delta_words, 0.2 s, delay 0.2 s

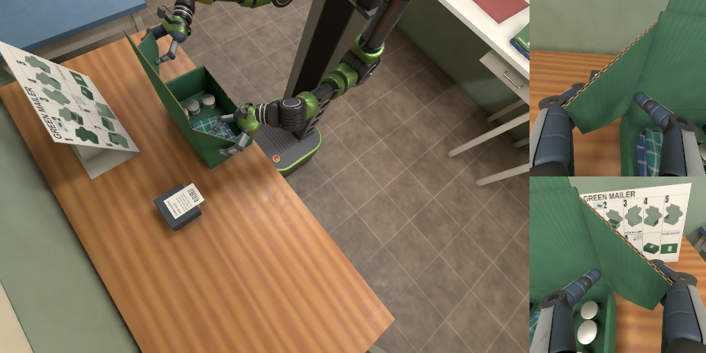R -293 688 651, -69 43 -58, -64 0 76, 46, tips 0 -32 146, 12 31 147, -12 31 146. L -58 688 338, -75 42 -50, -55 0 83, 46, tips 0 32 145, 12 -31 147, -12 -31 147. Base. Camera 934, 11 94 32, 99 -12 0

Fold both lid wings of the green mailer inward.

R right 7 down 2 near 6 cw 2 close 1t500500500i500499500m500500500 L left 3 down 2 away 8 ccw 2 close 1t500500500i500502500m500501500 B500500500
